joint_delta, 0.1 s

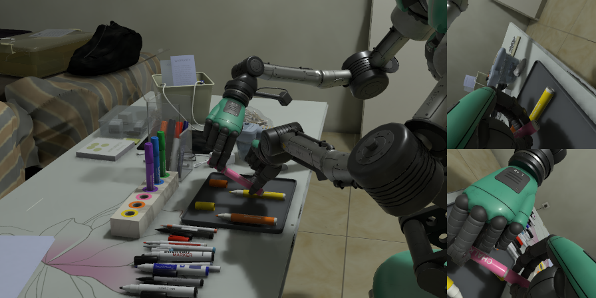R joints 50 29 -35 99 65 -63 -66, 589 -49 548, 34 12 -93, -3 99 11, 12, tips 15 34 124, 23 61 125, 6 61 125, -10 43 56, -22 42 51. L joints 65 40 -75 107 56 -30 -49, 506 -38 501, 46 -21 -86, 17 97 -14, 12, tips 14 -34 124, 23 -61 125, 6 -60 125, -10 -43 56, -22 -42 51. Torso joints 36. Base. Camera 415 1120 1016, 13 -93 -35, -99 -14 0

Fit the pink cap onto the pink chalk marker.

R465522501563442558489488t502515495i499493498m500493497r500499500l500500500 L456500517505380548509488t502485496i499507498m500508497r500501500l500500500 B500500500
